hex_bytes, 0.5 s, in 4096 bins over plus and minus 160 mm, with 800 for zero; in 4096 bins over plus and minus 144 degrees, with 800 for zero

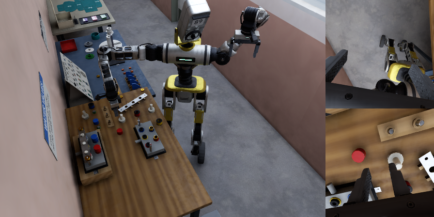R -320 1107 1110, 0 100 0, -34 0 94, 33. L 389 716 1123, 0 100 0, -99 0 14, 110. Base. Camera 2097, -2 70 72, 100 3 0

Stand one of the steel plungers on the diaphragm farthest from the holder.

9F39D6AE080080181CB36800800800800800800000800800800
